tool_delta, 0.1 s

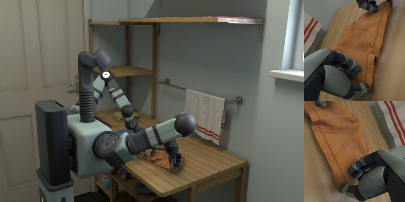R 117 692 1362, 1 100 -2, 43 1 90, 23, tips 13 21 104, 17 57 105, 3 57 105, -11 58 102. L -6 688 1490, -1 100 1, -99 -1 -17, 24, tips 13 -21 105, 18 -58 106, 4 -58 106, -10 -58 102. Base. Camera 726, 0 25 97, 100 -1 0

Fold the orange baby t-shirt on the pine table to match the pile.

R500500506500500500501i500500500m500500500r500500500 L500500507500500500499t500500500i500499500m500499500r500500500
